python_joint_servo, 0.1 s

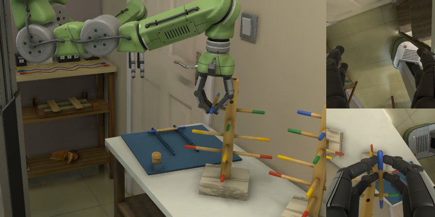R joints 10 10 77 25 121 147 -56, 567 -281 306, -1 1 -100, -97 24 1, 4, tips 18 -10 146, 18 10 146, -18 10 146, -18 -10 146. L joints 48 -17 55 77 63 -152 113, 332 477 188, 0 0 -100, 13 -99 0, 126, tips 18 74 147, 18 -74 147, -18 -74 147, -18 74 147. Torso joints 832. Base. Camera 414 -1392 712, 2 94 -35, 100 -1 3
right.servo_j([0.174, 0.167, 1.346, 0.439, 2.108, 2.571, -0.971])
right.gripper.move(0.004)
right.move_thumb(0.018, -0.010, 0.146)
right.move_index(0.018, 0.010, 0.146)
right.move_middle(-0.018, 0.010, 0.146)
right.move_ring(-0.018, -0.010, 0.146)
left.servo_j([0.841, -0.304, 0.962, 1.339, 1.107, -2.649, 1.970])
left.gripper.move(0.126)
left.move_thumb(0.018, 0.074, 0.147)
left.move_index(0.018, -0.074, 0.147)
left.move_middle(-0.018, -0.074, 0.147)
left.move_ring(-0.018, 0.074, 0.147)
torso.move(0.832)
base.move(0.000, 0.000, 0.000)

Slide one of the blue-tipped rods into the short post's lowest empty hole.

right.servo_j([0.219, 0.295, 1.175, 0.450, 2.176, 2.478, -0.943])
right.gripper.move(0.000)
right.move_thumb(0.018, 0.003, 0.140)
right.move_index(0.018, -0.009, 0.137)
right.move_middle(-0.018, -0.009, 0.137)
right.move_ring(-0.018, 0.007, 0.137)
left.servo_j([0.843, -0.304, 0.961, 1.340, 1.107, -2.649, 1.969])
